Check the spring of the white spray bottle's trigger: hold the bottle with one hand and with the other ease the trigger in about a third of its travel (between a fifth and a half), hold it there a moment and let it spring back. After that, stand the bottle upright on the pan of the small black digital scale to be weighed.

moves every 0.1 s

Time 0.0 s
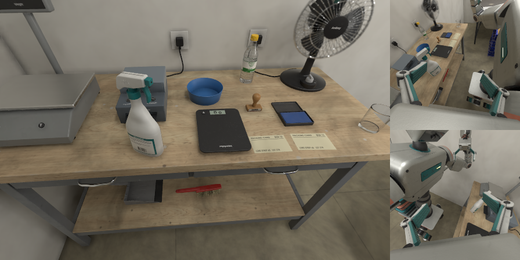C544 R552517307413542473455457578144e628569302 L439525280570559540527531409144e350556275

R500500500500500500495
R501502503499501499500 L501501504500501501500
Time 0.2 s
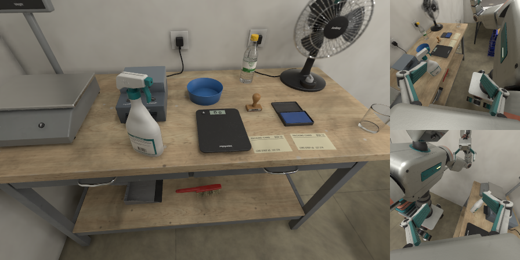C544 R552517307413542474455457578143e628569302 L439525280570559540527531409144e350556275

R502504507499503498481 L502503509499502502500
R504509514497505496500 L504506520498504503500
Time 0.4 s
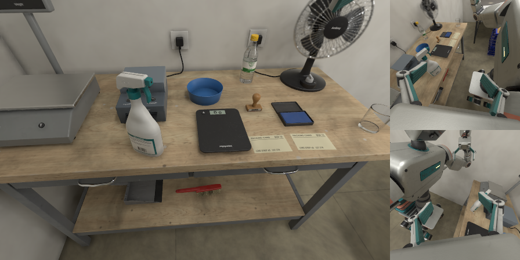C544 R552518309413543475456458579124e629568302 L439526282570560539525530408144e350556275

R506514523496509494477 L507510532496507505500
R508520532494512492500 L509513545495509508500
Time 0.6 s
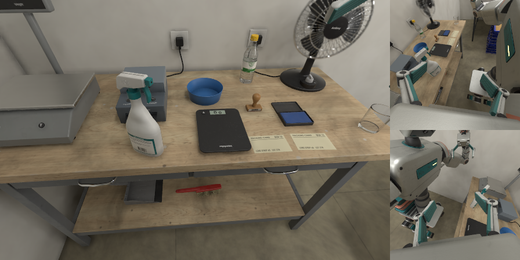C544 R553520313414545478459462583103e631568300 L441527288569563534520529406144e350556275

R510524539493515490472 L511517555494511510500e509495515
R512527544492517489500 L512519560494512511500
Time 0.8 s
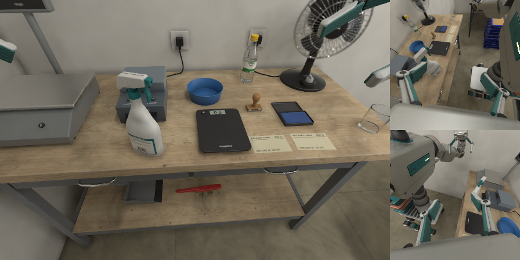C544 R555525320415550483464468588083e634567298 L443530297567569527511526404144e351556277

R513528545492518488471 L513520563494513511500
R513528546492518488500e510489493 L513520564494513511500
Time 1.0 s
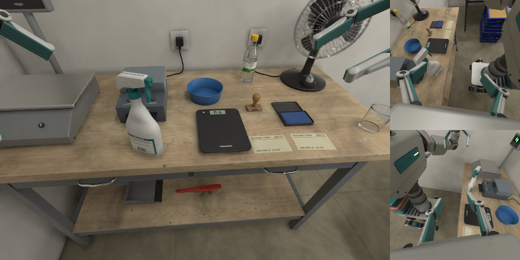C544 R557530327417555490472475593061e636565296 L445534308565574518502522402144e354554281

R513528545492518487472e506488497 L513520564494513511500
R513528545492518487500 L513520564494513511500
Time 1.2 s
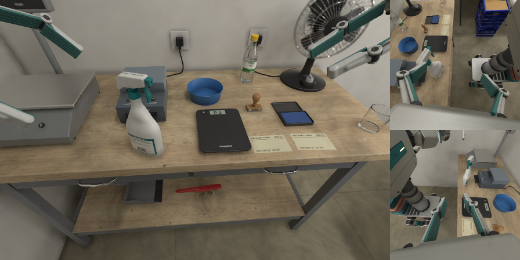C544 R559535335421560495480482596041e638563295 L447537319561579509492518402144e358550286

R513528545492518487472 L512520564494512511500
R513528545492518488500 L512519564495512511500
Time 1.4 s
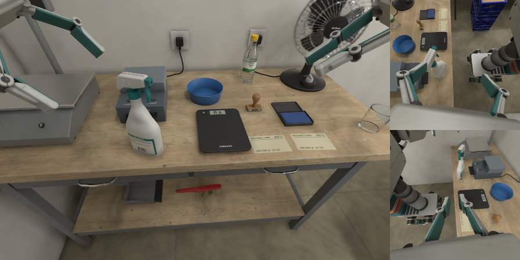C544 R562540343425566500489488599020e638561295 L450541330556583501483512402144e363546292

R513528545492518488480 L512519564495512511500e538468533
R512526543493517489500 L512518561495512511500e543468532
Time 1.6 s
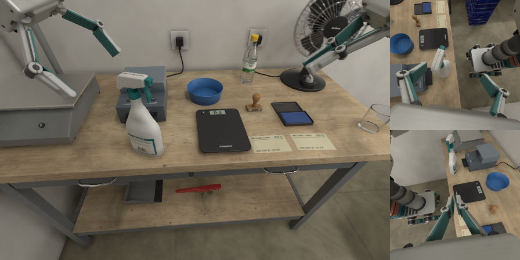C544 R563543349429570503496493600007e638558296 L451543338552585495477509403144e369540297

R511524539493516489493 L511516555496511510500
R509518530495513491500 L509512544497509508500
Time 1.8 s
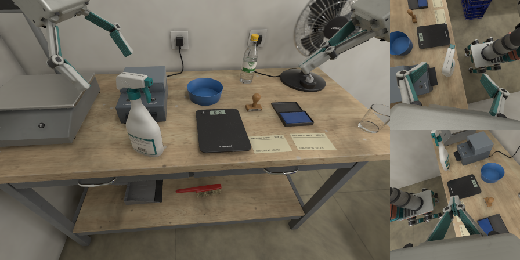C544 R566549358435576506508498600000e637557297 L454547350545589487468503405144e376535303

R506513521497510493500 L506508531498506506500
R504508513498506496500 L504504519
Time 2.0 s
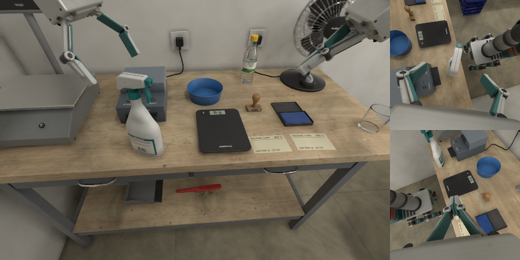C544 R567551361438578508513500599000e636555299 L455549355541590484464500407144e382531306

L502501510500501502500
hold
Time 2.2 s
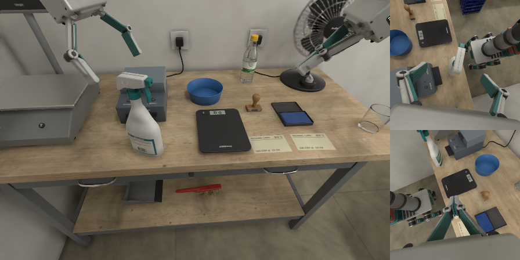C544 R567552362439579508514501599000e636555299 L455549357540590484464499407144e385529307

hold
L500500500501500500500
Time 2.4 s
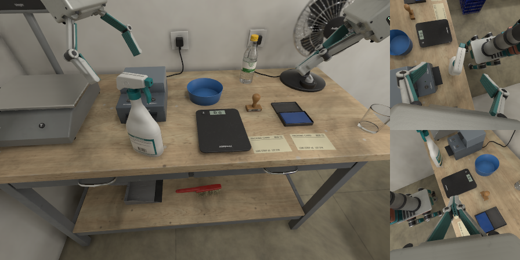C544 R567552362439579509515500599000e636555299 L455549357540590484464499407144e385529307

hold
hold
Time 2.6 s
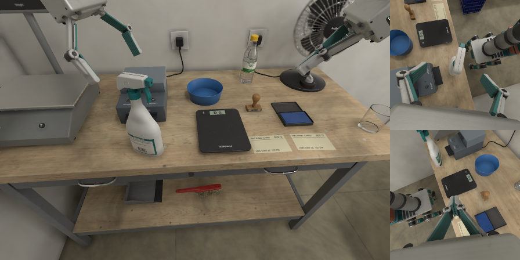C544 R567552362439579509515500599000e636555299 L455549357540590484464500407144e385529307

L502505498500500500484
L505512496500500500460
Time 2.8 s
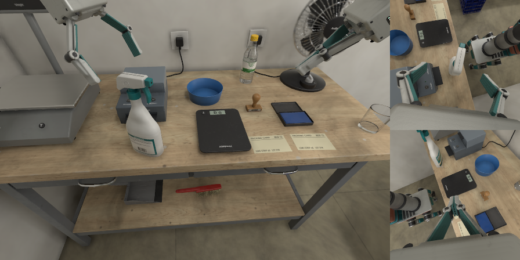C544 R567552362439579509515500599000e636555299 L455550357540590484463500407139e385529307

L510523492500500500460
L513531489500500500460
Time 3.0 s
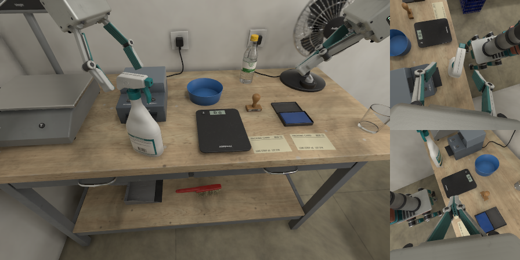C544 R567552362439579509515500599000e636555299 L457554355540590484464500407097e384532307

L514533489500500500463
L514530491500500500471
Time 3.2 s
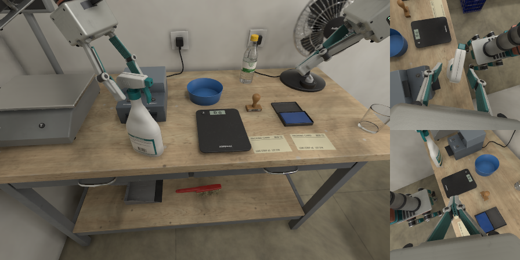C544 R567552362439579509515500599000e636555299 L459559354540590485464500407076e383537307

L511523494
L507516496
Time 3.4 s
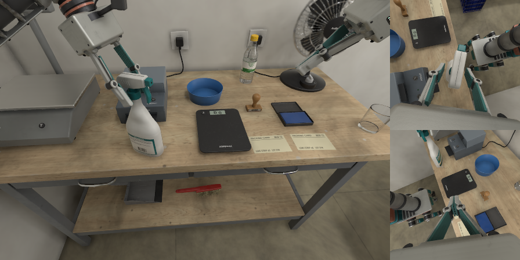C544 R567552362439579509515500599000e636555299 L461564352540590485464500407060e383540307

L504509498
hold
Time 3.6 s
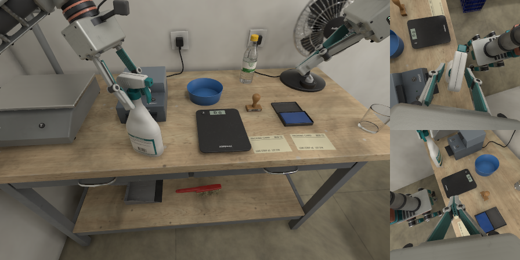C544 R567552362439579509515500599000e636555299 L462565352540590485464500407060e383542307

hold
L500500500500500500460
L500500500500500500460
L500500500500500500460
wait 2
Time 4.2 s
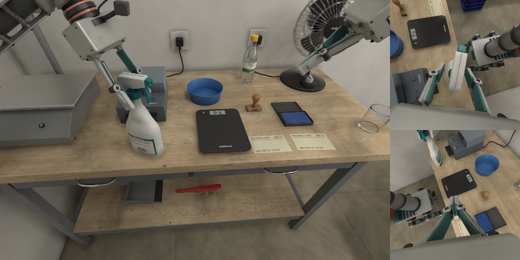C544 R567552362439579509515500599000e636555299 L462565352540590485464500407060e383542307

hold
hold
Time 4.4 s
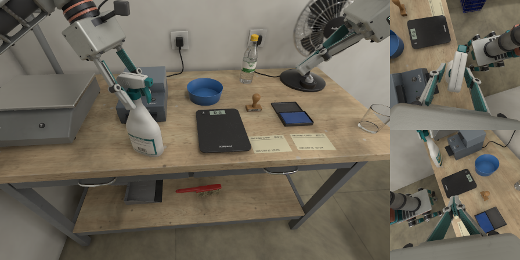C544 R567552362439579509515500599000e636555299 L462565352540590485464500407056e383542307

L500500500500500500460
L500500500500500500490
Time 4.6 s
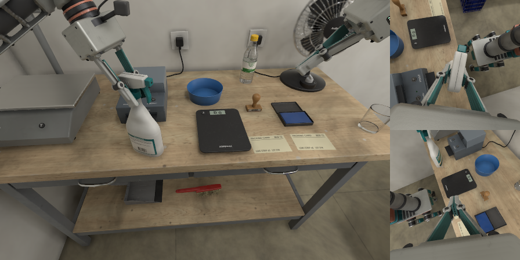C544 R567552362439579509515500599000e636555299 L462565352540590485464500407032e383542307

L500500500500500500490
L500499500500500500490
L500494500
L500487500
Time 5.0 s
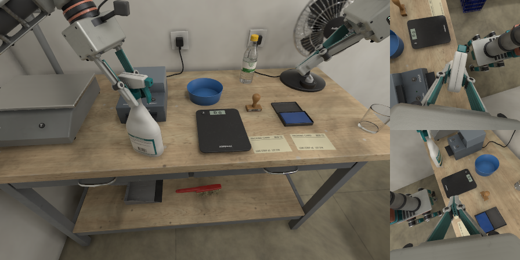C544 R567552362439579509515500599000e636555299 L462565352540590485464500407032e383542307

L500475500e504486502
L500466500
